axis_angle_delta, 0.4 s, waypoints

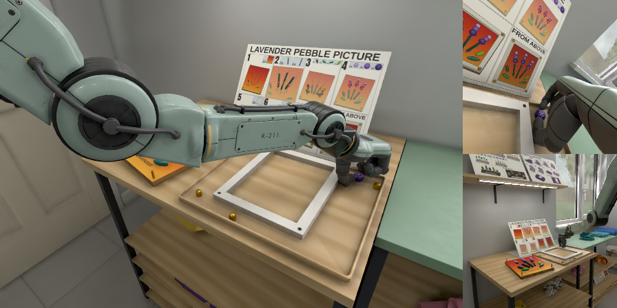R 645 -449 9, 17 -14 -97, 75 -63 22, 9, tips 22 35 128, 24 75 130, 8 52 88, -13 49 77. Base. Camera 50 -395 416, 77 37 -52, 40 -91 -6

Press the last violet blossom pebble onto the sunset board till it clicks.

position: 0.0 0.1 1.6; gripper: 0.0; thumb: 0.0 0.4 -0.1; index: 0.1 -0.4 -0.1; middle: 0.0 0.0 -0.6; ring: 0.0 0.0 -0.4
base: 0.0 0.0 0.0
